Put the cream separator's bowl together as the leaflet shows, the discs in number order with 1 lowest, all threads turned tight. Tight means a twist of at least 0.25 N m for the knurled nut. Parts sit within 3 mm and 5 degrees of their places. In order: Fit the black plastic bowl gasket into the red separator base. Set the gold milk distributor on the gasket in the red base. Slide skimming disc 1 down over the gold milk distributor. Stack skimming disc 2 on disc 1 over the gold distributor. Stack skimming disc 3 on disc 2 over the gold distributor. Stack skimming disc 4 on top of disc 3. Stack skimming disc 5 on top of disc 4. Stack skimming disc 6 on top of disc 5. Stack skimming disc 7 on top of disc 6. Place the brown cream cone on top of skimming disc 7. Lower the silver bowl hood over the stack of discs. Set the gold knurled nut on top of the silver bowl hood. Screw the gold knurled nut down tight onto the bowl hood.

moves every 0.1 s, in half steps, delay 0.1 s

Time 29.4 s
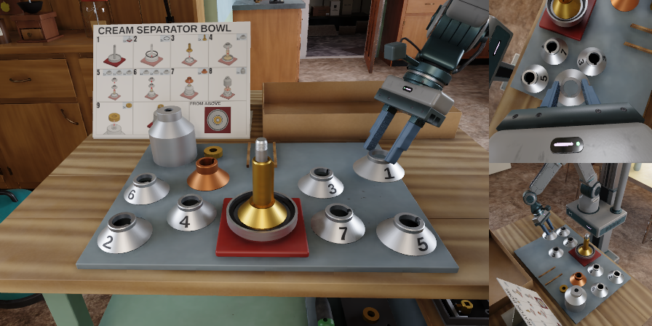C530 R557575387454587480460500592043e576472330

R434424471500508500500
R429430471500510500500
R425436470498510501500
R420440467498510501500
R417446466501510502500
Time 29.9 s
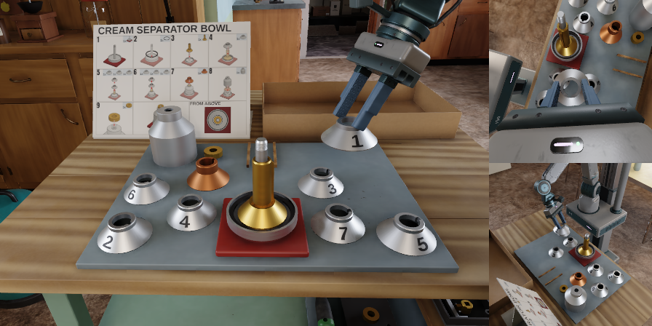C530 R541558380453587484467500594043e574464313

R417452464501510502500
R414458463500510500500
R412468463500510500500
R412486463500508500500
R417504466500506500500
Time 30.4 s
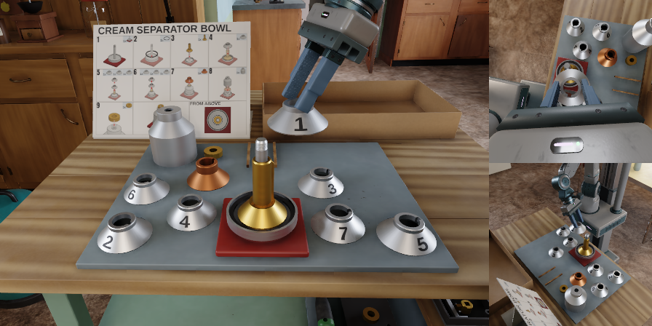C530 R516546370452587488477500597043e573461301

R442522477500504500500
R468532487
R490528495501502502500
R497518499
hold
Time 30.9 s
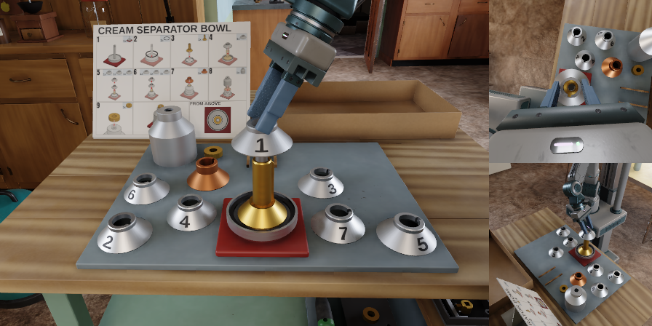C530 R505552365451587490480500598043e570461301

hold
hold
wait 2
R502520499500498500500
R502540499
R500556500
